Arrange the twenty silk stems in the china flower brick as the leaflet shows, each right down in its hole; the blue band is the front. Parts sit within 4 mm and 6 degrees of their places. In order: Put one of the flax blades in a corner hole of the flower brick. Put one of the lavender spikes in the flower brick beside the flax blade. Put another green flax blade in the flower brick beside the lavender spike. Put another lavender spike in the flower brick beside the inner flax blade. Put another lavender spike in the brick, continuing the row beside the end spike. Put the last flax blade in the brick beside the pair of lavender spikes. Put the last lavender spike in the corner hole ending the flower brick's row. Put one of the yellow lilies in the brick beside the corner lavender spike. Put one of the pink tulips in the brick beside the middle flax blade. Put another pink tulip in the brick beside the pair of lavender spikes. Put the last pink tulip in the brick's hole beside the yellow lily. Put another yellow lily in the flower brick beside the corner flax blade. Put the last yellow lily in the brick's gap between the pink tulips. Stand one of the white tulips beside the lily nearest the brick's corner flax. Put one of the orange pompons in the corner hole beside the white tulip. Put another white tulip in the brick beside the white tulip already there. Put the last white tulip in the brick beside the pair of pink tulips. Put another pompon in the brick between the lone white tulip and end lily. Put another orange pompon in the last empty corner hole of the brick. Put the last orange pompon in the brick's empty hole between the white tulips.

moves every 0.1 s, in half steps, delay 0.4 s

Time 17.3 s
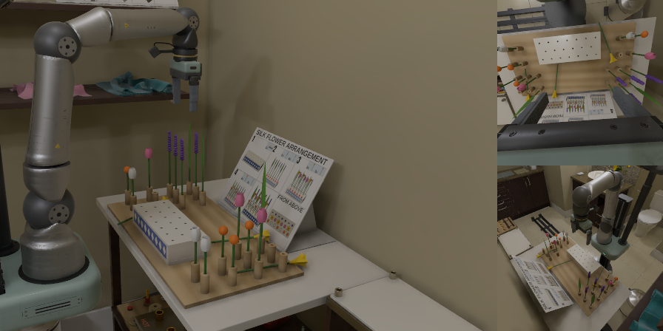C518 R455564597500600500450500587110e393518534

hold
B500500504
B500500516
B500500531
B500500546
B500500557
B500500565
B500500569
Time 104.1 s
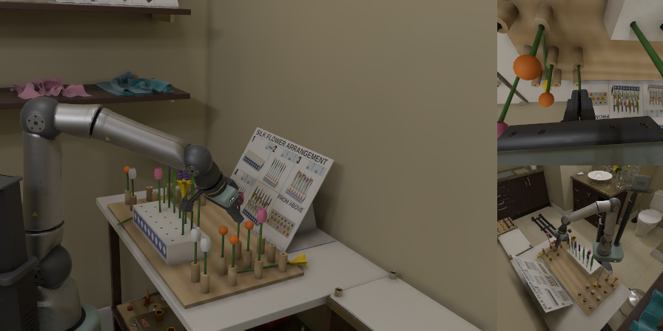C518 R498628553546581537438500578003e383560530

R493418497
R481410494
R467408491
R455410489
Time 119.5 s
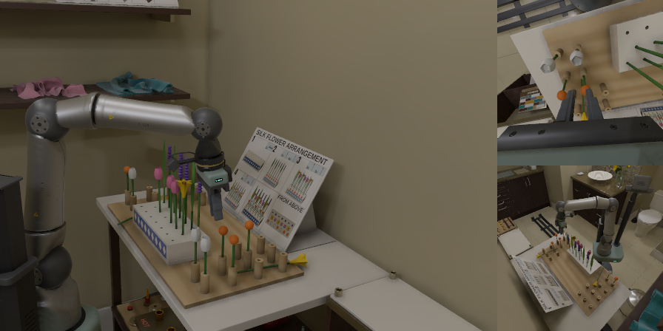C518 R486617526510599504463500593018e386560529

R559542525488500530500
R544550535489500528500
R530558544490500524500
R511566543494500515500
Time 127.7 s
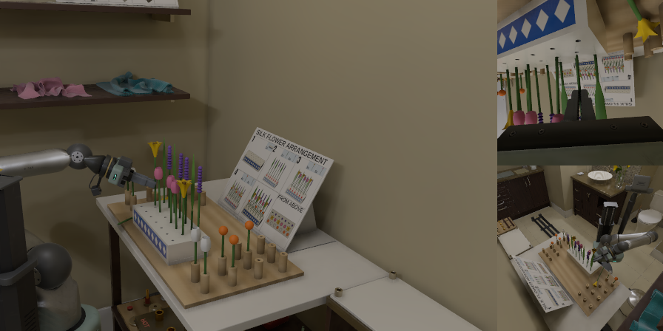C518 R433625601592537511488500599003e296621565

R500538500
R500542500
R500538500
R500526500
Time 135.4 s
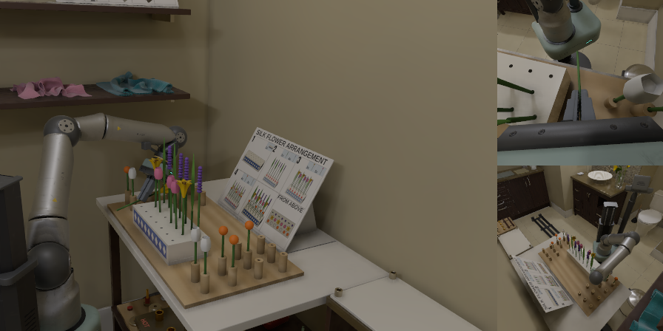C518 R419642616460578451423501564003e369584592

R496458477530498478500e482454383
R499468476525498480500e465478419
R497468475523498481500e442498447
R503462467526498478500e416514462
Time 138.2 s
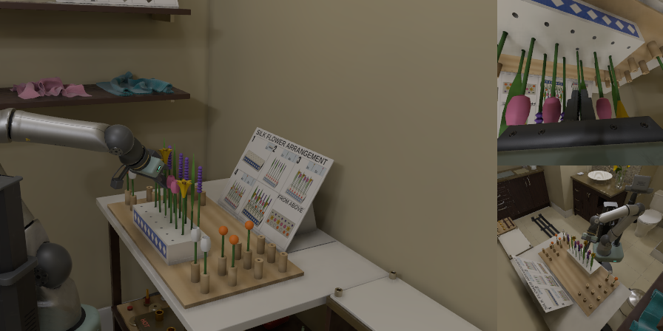C518 R444618583541571557419500558003e331572534

hold
R500518500500494500500e505498509
R499538502500488500500e515492506
R500542500500488500500e517490505
R498536499500492500500e514490501
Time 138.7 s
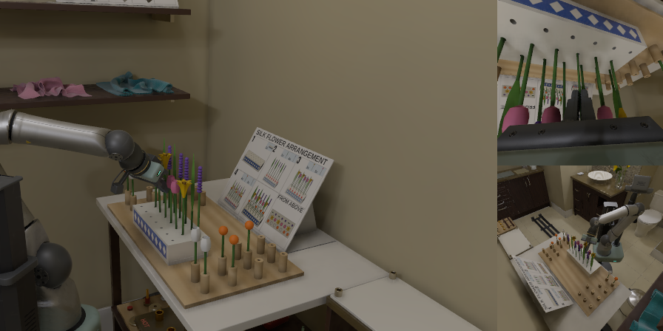C518 R444621583541571557419500558003e331572533

R500528500500496500500e512494498
R500516500
hold
R500502500
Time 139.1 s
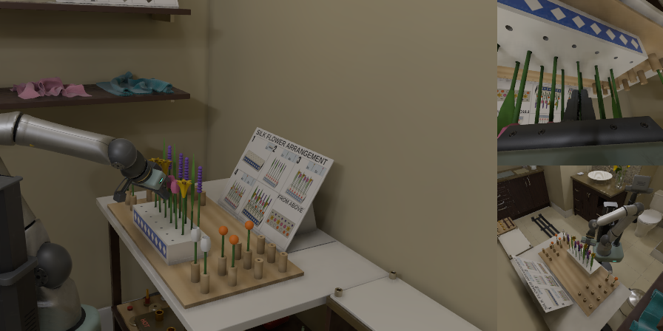C518 R444627583537571560415500553003e334571534

hold
hold
R500502500500498500515
hold
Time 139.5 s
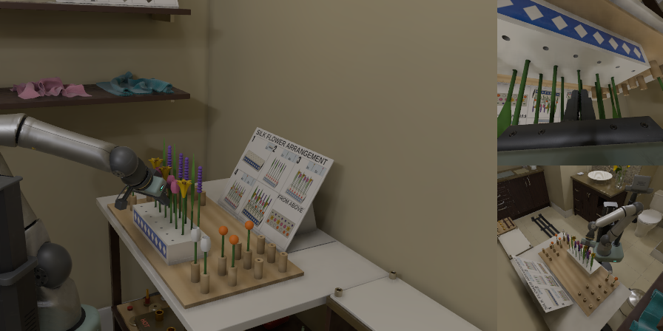C518 R444631583536571561414500551003e335570534

hold
hold
R498496495
R491488486
R484480474
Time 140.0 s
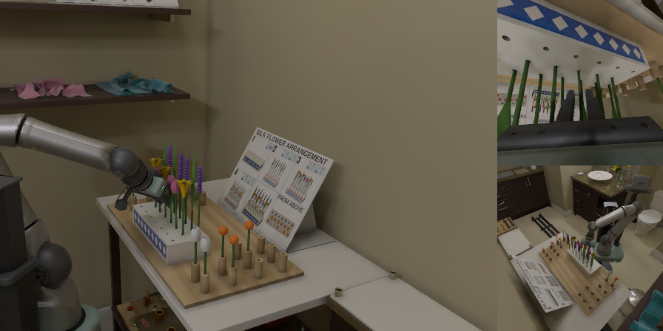C518 R444631583536571561414500550018e336570534

R478470463
R475474471500504500500
R476488495500508500500e462522515
R471500525497512501500e457528522
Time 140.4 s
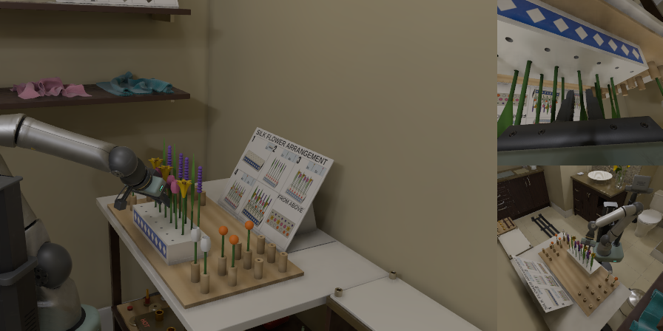C518 R443630582536571561414500550018e334570533

R456504551494516504500e443544529
R444506566493520506505e435556539
R439508573493522508500e435562545
R437508576491522507506e442564548
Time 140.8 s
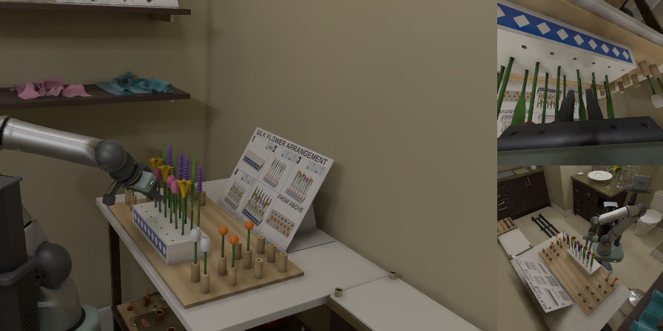C518 R438625577538570560415500553018e326575535

R437508576490522509500e450564549
R437508576492522510500e461562549
R439508579494522510500e470558548
R442510580494520510500e479550548
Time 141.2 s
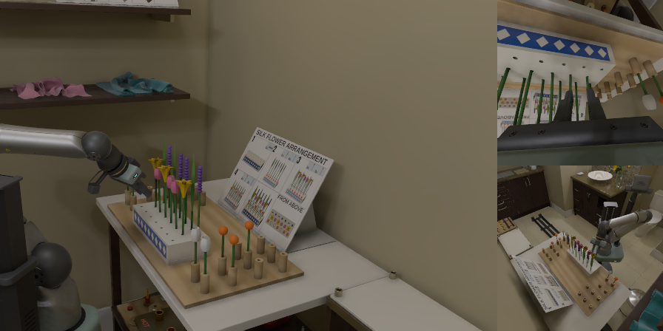C518 R427627590543575550424500565023e313586543

R445514579494520510500e487546549
R459518572496520509500e493538545
R477522558499516504500e500528539
R503528542501508503500e506514533
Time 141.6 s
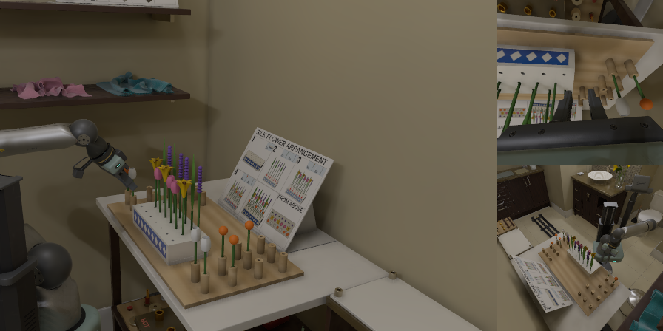C518 R413629607546581537436501577026e303601554

R525536529
R533536520
R526528515500500500500
R516518509
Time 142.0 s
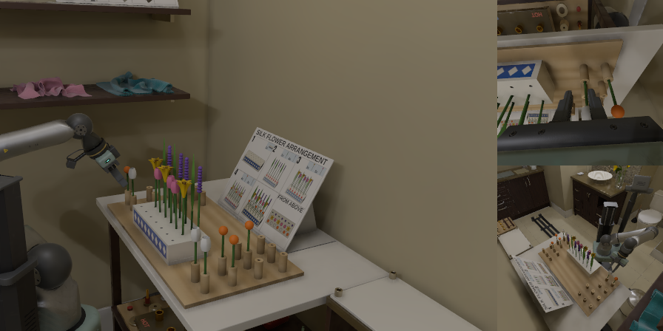C518 R404633622546585527448501586026e301610564

R507506503
R502500501
hold
hold
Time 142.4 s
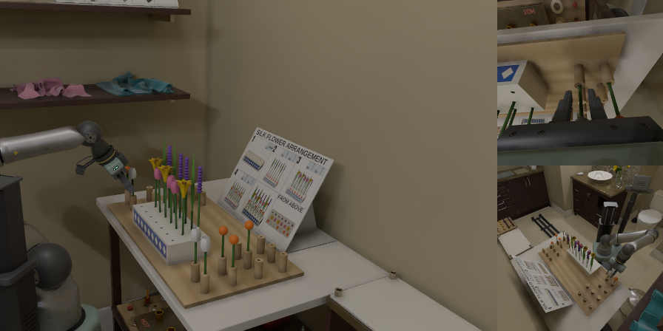C518 R409640627546585527450500586026e304609570

R500500500500500500474
hold
hold
hold
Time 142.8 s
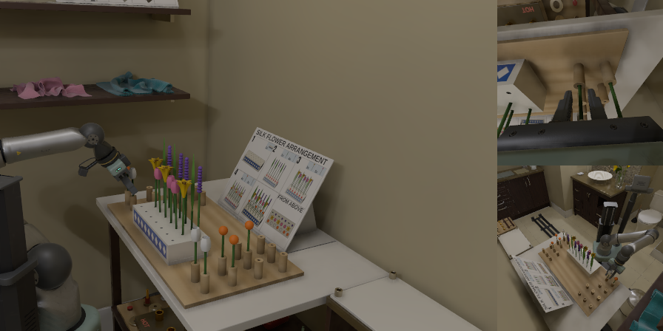C518 R410641628546585527449500586026e305609571

R498494499
R498484499
R500470500e504496501
R500456500e507492503
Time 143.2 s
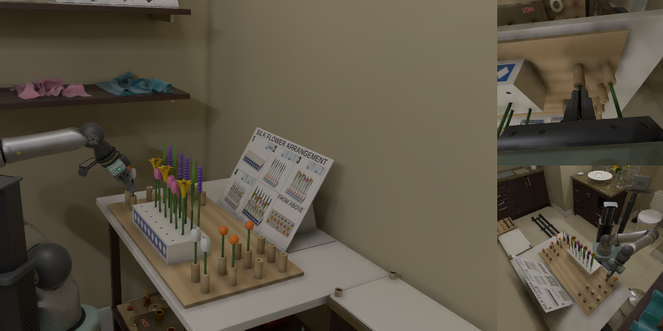C518 R410641628546585527449500586003e305609571

R500444500e511484500
R500436500e513478499
R505444493e514478497
R513466479e510482496
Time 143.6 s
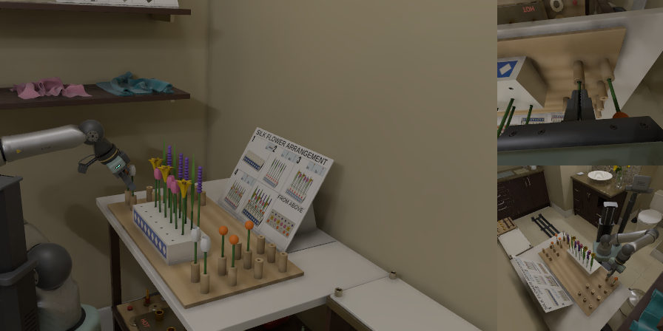C518 R410638628546585527450500586003e305608571

R523478458e507480488
R532478431e506476479
R531480411e503476471
R525482400e498480467
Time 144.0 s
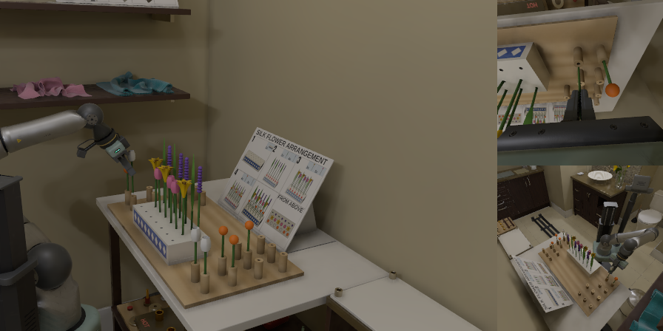C518 R410625627546585527450500586003e308604570

R529486404e503478471
R544490412e516470481
R547496430e525468491
R539500455e523474496
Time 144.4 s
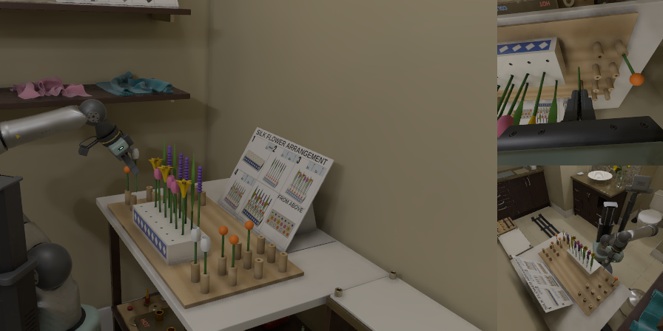C518 R416620613546585527449500586003e310599566

R526510478e514486501
R511522494e504498501
R502524501e496504500
R500518500e496506500
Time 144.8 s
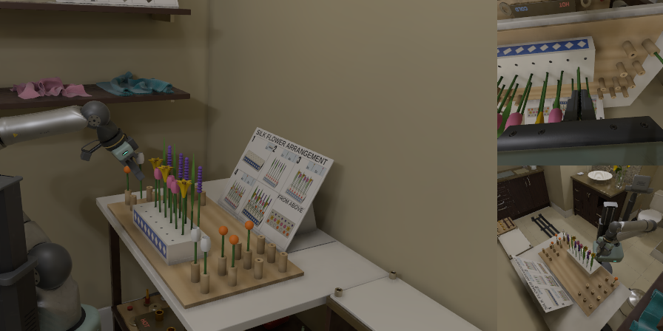C518 R425618595545585527449500586003e313593561

R500510500e497504501
hold
hold
hold
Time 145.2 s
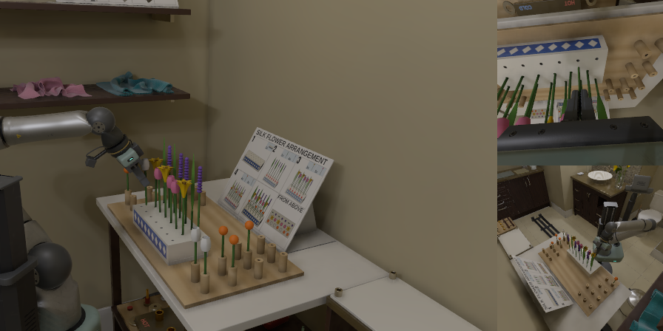C518 R428621592546585527449500586003e314591561

R499506497
R499514497
R499522497
R498526499
R498534499e493506502
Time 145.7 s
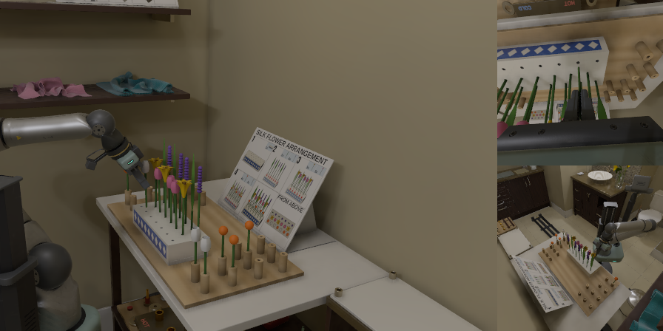C518 R428623592546585527449500586003e314592561

R499542502e494506504
R500544500e496504500
R500538500e496504499
R500526500e498502499
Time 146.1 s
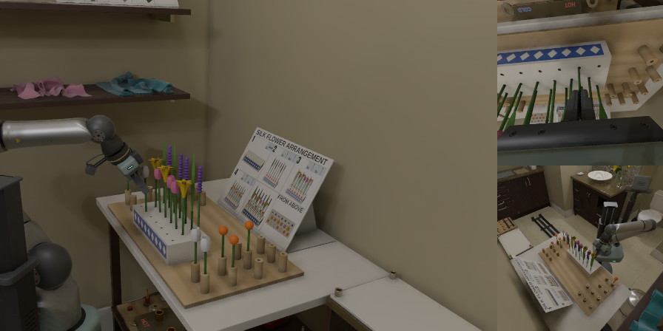C518 R428627591546585527450500586003e313592560

R500514500
R500508500
hold
hold
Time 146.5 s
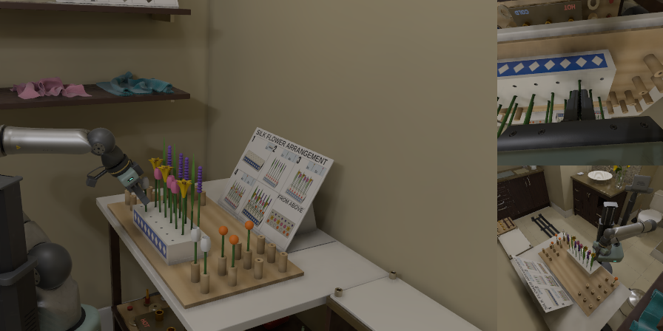C518 R428636592546585527449500586003e312593561

R500502500500500500515
hold
hold
hold
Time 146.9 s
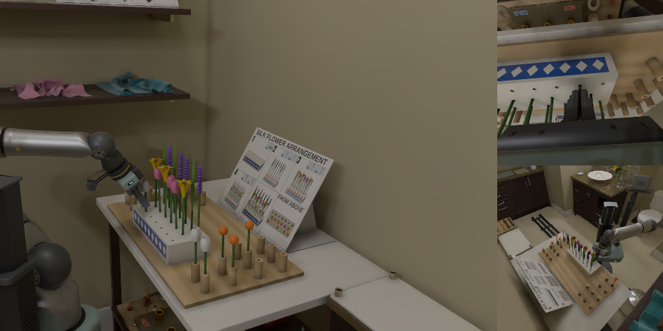C518 R428638592546585527450500586003e312593561

R494494498
R488486493
R477474487
R467464480e475524488
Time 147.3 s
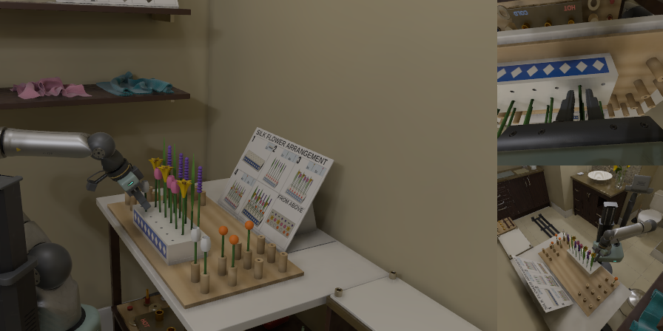C518 R428638592546585527450500586018e312593561

R463468490e473526492
R470484512e480522496
R467500539e482526502
R456510562e476538506
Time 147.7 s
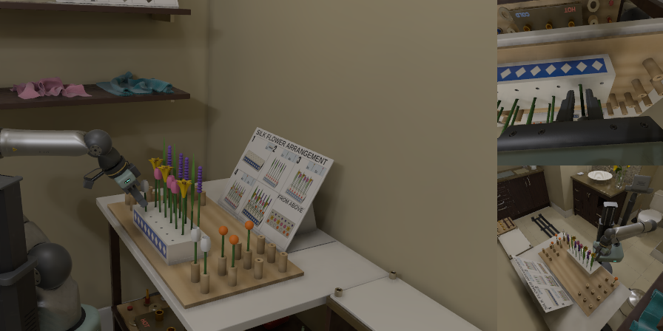C518 R425635590546585527449500586018e310595559

R449512581500500500506e476542512
R449510591e483538517
R455506598e491530522
R458500600e498524527
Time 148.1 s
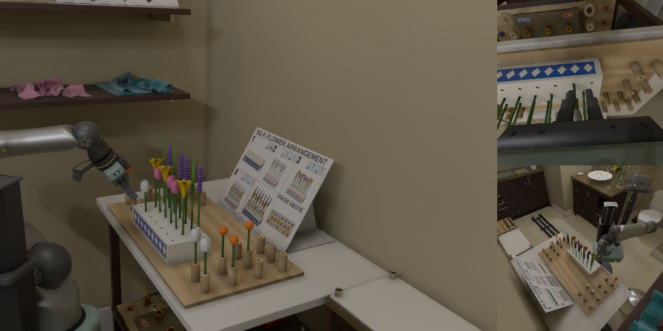C518 R418631592546585527450500586018e304601558

R461496599e503518529
R462496597e505516530
R468498582e507512526
R477500558e505508519
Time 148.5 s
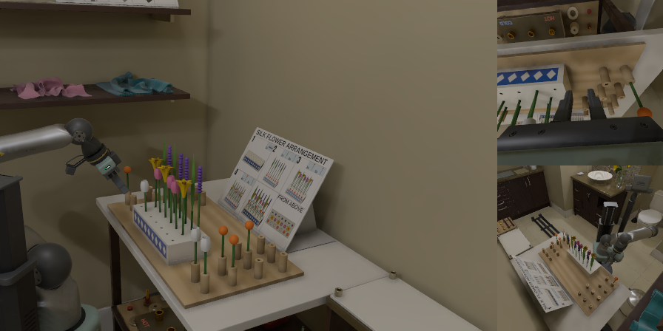C518 R407633611546585526450501587024e300610562

R498510538e508504518
R521528528e512502524
R532534521e514502525
R526528515e513502522
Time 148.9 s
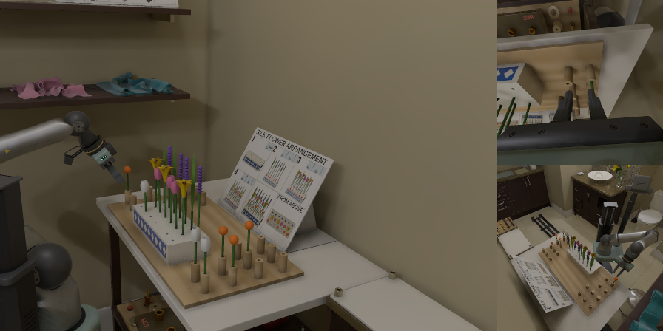C518 R398633632546585526450501587024e301614568

R516518509
R507508503
hold
hold
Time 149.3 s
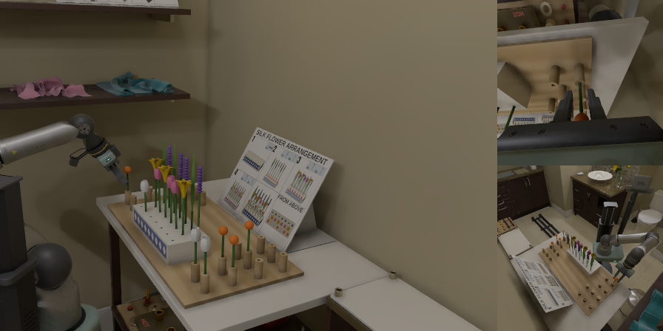C518 R401638638546585526450500586024e303615573

R500500500500500500476
hold
hold
hold
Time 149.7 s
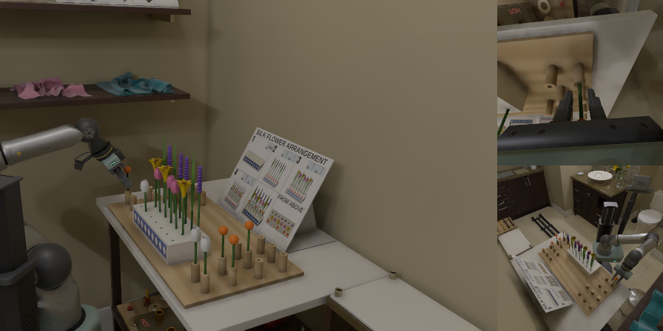C518 R403640640546585527450500586024e304615575

R500498500
R500488500
R500476500
R500462500
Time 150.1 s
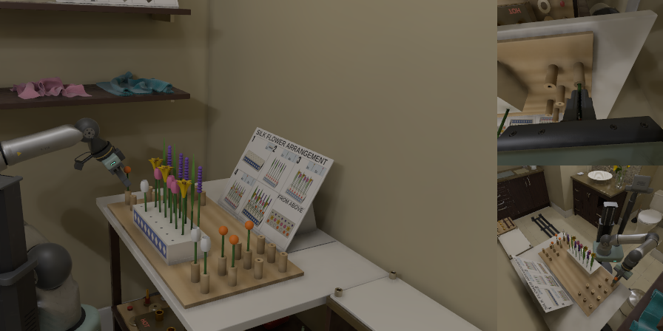C518 R403640640546585527450500586004e304615575

R500450500e513482501
R500440500e514478501
R501438498e517474500
R510454485e512478496
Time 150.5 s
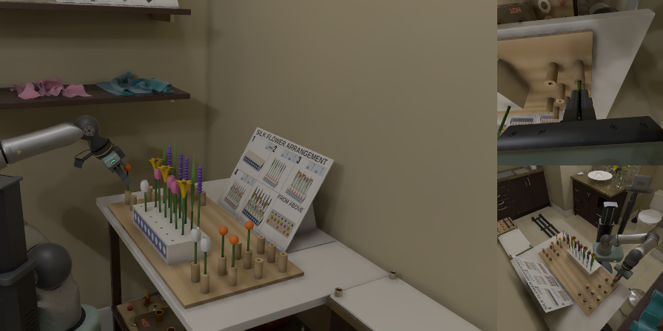C518 R403637640546585527450500586004e305613575

R520472467e507482492
R531476443e505478483
R540478421e505472476
R546480406e505468472
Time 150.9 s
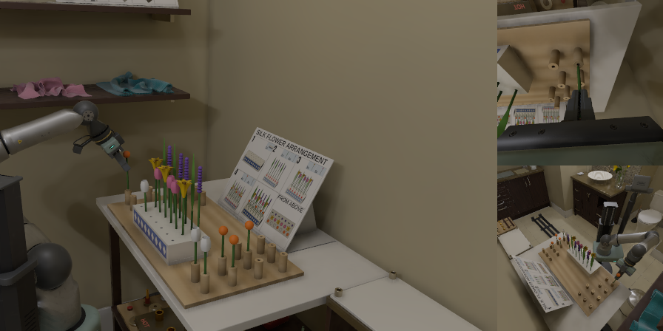C518 R403625639546585527450500586003e308609575

R544486401e506470470
R544492401e508474473
R542496409e511474478
R534498432e510480487
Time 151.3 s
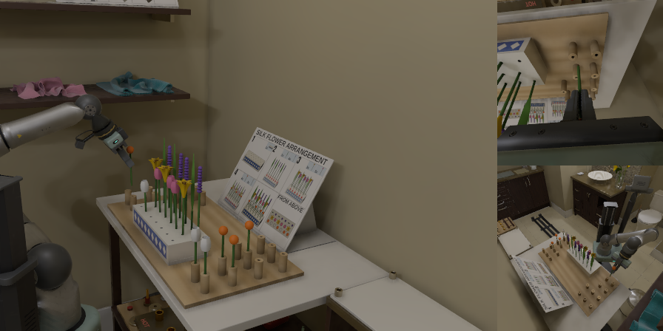C518 R410619628546585527449500586004e309603571

R522504455e507488492
R511516478e501498498
R505524493e496504500
R500522500e496506500
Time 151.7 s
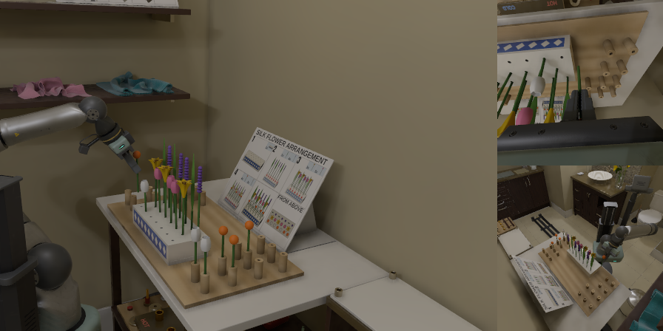C518 R420617607546585527449500586004e311597565

R499514502e497504501
R499506502e499502502
R500502500
hold
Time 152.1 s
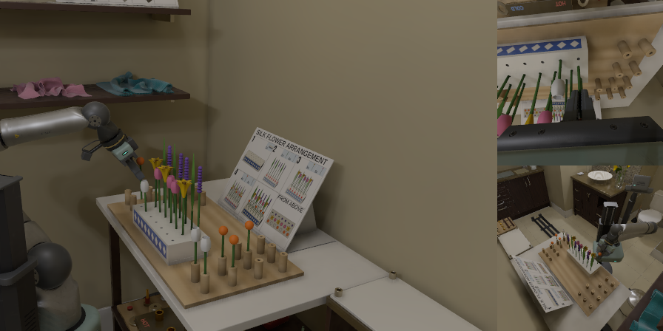C518 R423620601546585527449500586004e311596564

R500500500500498500500
hold
hold
R499506502
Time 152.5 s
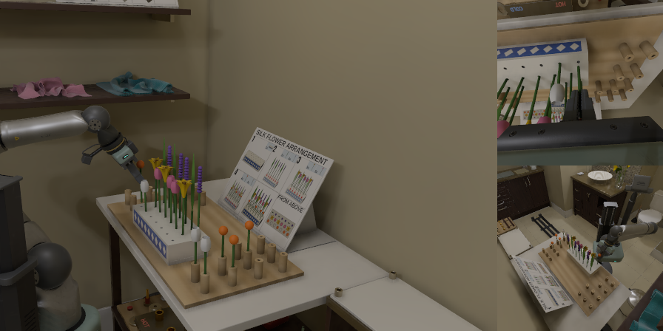C518 R423622601546585527450500586004e311596564

R499514502
R500520500
R500526500
R500536500e493512506
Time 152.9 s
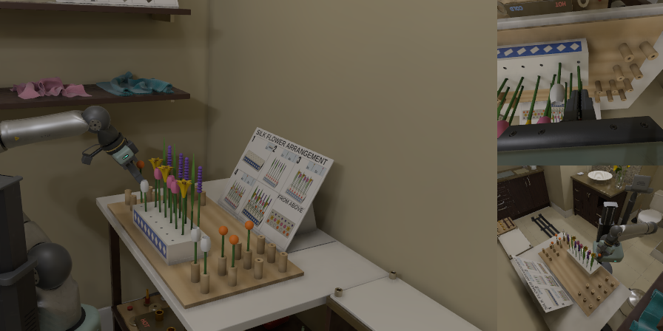C518 R423622601546585527449500586004e311596564

R500542500
R500542500
R498538499
R500526500
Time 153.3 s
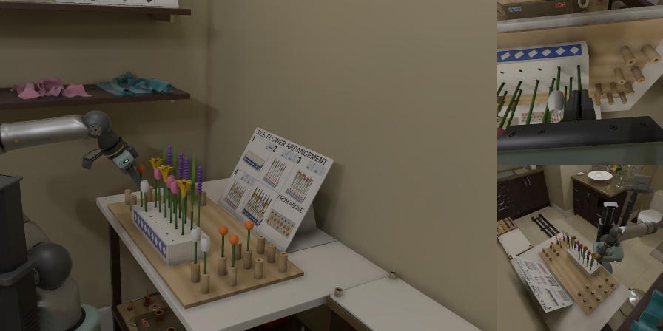C518 R423626601546585527449500586004e310597563

R500514500
R500508500
hold
hold
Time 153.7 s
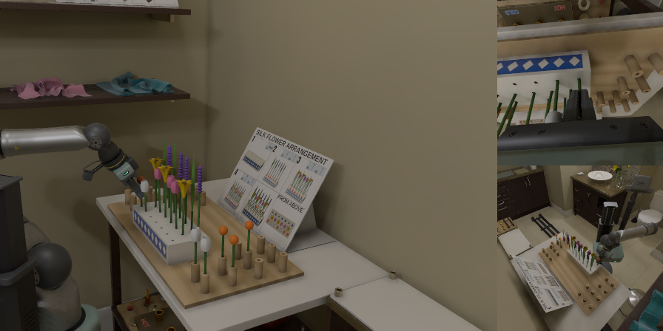C518 R423635601546585527449500586004e309599564

R500502500500500500514
hold
hold
hold
R494494498e497506503
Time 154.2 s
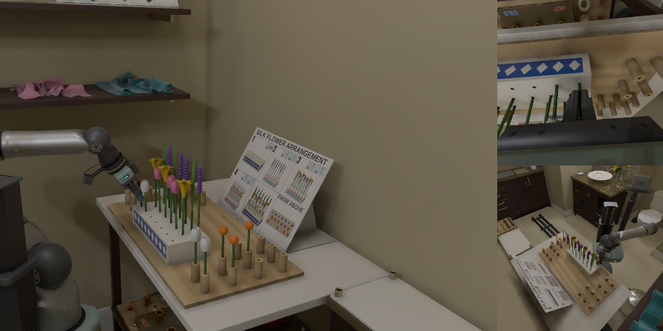C518 R423637601546585527449500586004e309599563

R488484493e490512498
R477474487e485514490
R467464480e478516480
R474468474e482510480
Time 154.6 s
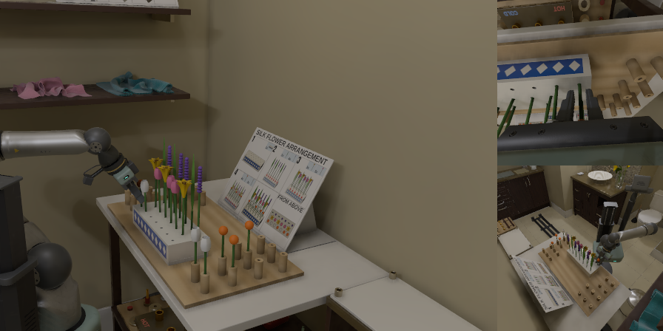C518 R423637601546585527449500586018e309599563

R494484467e495500485
R515496450e507486488
R530498426e514474486
R539498408500500500503e523464485
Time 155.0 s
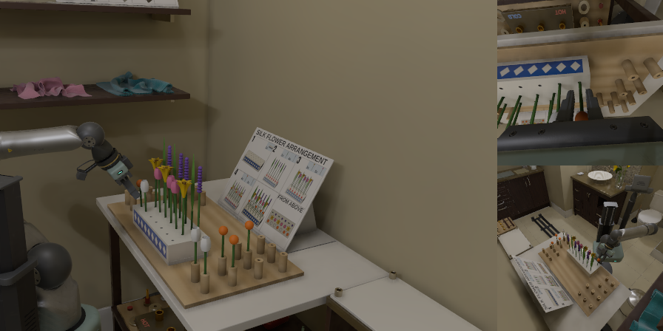C518 R418632598546585527449500586018e305602561

R545500402e531458487
R548498401e537452487
R550498401e545448485
R552496402500502500504e552444484
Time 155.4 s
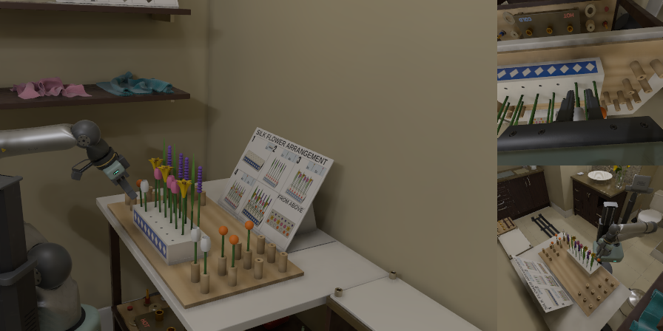C518 R420629587546585527449500586018e306599558

R556496402e559444482
R556496402e566444479
R557496404e571446474
R559496405e576446472
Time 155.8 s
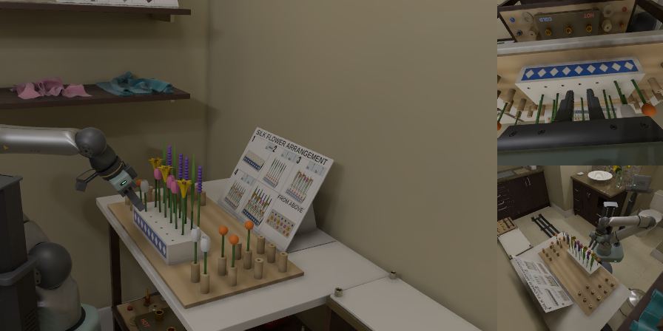C518 R430629565546585528448500586021e314589554

R563500407e582450468
R564504409e585454465
R567510413
R565518429
